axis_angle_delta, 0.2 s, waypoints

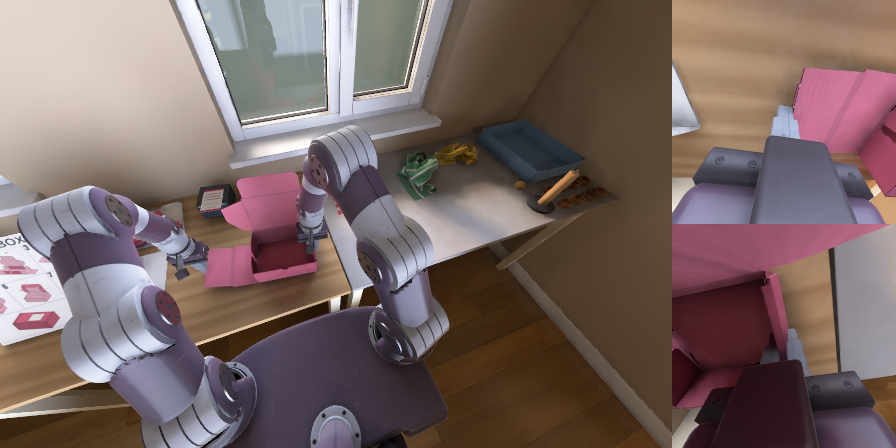R 418 -80 830, 2 5 -100, -11 -99 -5, 13. L 465 286 815, 0 -3 -100, -13 -99 3, 0. Base. Camera 12 -23 1514, 55 -20 -81, -33 -94 0

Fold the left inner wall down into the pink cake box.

right position: 0.0 0.1 -0.1; rotation: 0.27 -0.03 0.96 0.4; gripper: 0.5
left position: -0.3 -1.9 3.0; rotation: -1.00 -0.02 0.04 14.8
base: 0.0 0.0 0.0
